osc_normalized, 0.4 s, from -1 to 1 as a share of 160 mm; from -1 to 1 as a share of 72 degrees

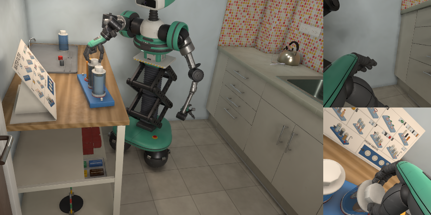R 668 -2 1032, 1 0 -100, 72 -70 1, 39, tips 12 19 124, 24 72 125, 6 74 126, -10 41 57, -22 41 51. L -112 350 508, -77 32 -55, 60 63 -48, 96, tips 15 12 123, 21 -106 124, 4 -106 125, -13 -107 122, -28 -104 102. Base. Camera 1758 948 1532, -80 -37 -47, -48 87 12

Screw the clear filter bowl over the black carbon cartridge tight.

[-0.003, 0.001, 0.001, -0.002, -0.001, 0.373, -0.04, 0.003, -0.036, 0.001, 0.001, 0.038, 0.001, 0.000, 0.036, 0.001, 0.001, -0.001, 0.014, -0.003, 0.000, 0.013, 0.000, 0.000, 0.000, 0.000, 0.000, 0.000, -1.00, 0.000, 0.000, 0.000, 0.000, 0.000, 0.000, 0.000, 0.000, 0.000, 0.000, 0.000, 0.000, 0.000, 0.000, 0.000, 0.000, 0.000, 0.000]
